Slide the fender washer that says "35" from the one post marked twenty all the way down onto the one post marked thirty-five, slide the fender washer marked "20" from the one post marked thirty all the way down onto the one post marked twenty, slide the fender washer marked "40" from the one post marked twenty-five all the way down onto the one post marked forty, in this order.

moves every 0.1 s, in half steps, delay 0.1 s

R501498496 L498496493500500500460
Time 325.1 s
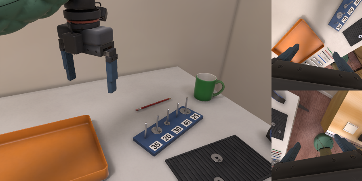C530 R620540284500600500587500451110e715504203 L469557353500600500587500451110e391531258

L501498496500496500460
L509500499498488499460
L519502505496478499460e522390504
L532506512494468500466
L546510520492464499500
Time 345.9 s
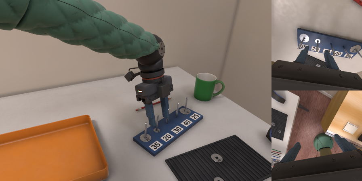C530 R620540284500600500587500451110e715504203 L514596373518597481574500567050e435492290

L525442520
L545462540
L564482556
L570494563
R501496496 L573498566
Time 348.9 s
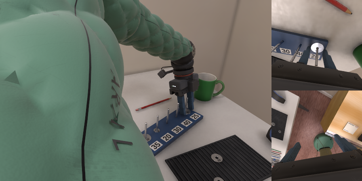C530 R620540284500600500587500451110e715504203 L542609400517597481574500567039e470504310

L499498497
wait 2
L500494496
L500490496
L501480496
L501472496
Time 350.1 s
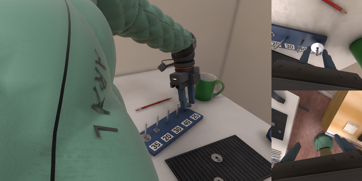C530 R620540284500600500587500451110e715504203 L542600400517597481574500567039e468500309

L499456497
L500456496
L500460496
L495462492
L487462484
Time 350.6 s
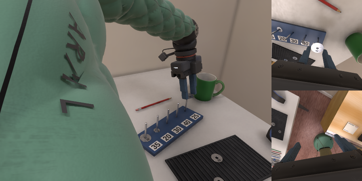C530 R620540284500600500587500451110e715504203 L542591400517597481574500567039e467496307

L471472470
L461488457
L460504459
L471514470
R501498498 L485520484
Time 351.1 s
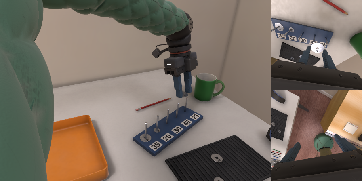C530 R620540284500600500587500451110e715504203 L534588392518597482574499567039e455493302

L495520492
L500516496
L500510496
L500504496
hold
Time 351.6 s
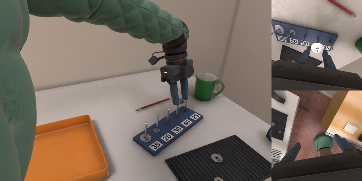C530 R620540284500600500587500451110e715504203 L533593391517597481574500567039e455495302

hold
L501496498
hold
hold
hold
L501496496
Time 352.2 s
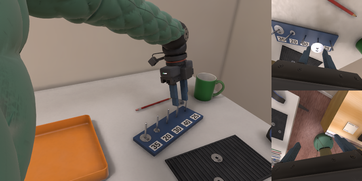C530 R620540284500600500587500451110e715504203 L533593391517597481574500567039e455495302

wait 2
L501494498
hold
L501496498
hold
L499500497
L500502496
L501506496
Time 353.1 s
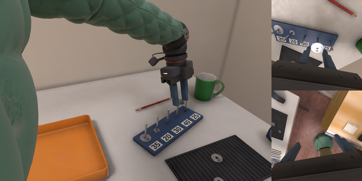C530 R620540284500600500587500451110e715504203 L533594391517597481574500567039e455495302

L501510496
L501518498
L499526497
L499532497
L500538496
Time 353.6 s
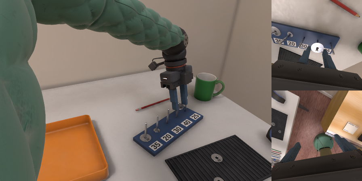C530 R620540284500600500587500451110e715504203 L533599391517597481574500567039e456498304

L501536498
L501528498
L501520496
L501510496
L499504497
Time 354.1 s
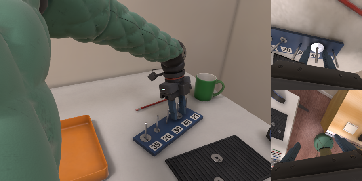C530 R620540284500600500587500451110e715504203 L533608391517597481574500567039e457501305

hold
hold
L501496496
hold
L501496498500500500511
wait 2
